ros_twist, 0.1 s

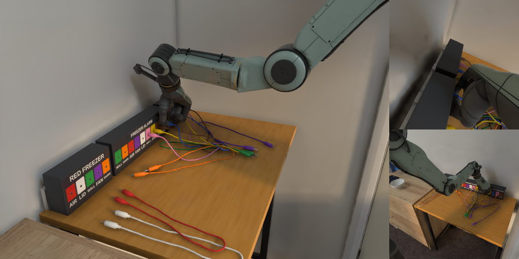R 704 -48 43, 18 20 -96, -8 -97 -21, 0, tips 19 45 128, 24 68 131, 8 54 76, -13 52 67. Camera 130 798 494, 44 -80 -41, -87 -48 0

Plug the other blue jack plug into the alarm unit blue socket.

twist: {linear: {x: -0.020, y: -0.006, z: 0.000}, angular: {x: 0.00, y: 0.00, z: 0.00}}
gripper: {position: 0.000}
thumb: {thumb_x: -0.025, thumb_y: -0.090, thumb_z: 0.050}
index: {index_x: -0.020, index_y: 0.095, index_z: 0.065}
middle: {middle_x: 0.000, middle_y: 0.000, middle_z: 0.000}
ring: {ring_x: 0.000, ring_y: 0.000, ring_z: 0.000}
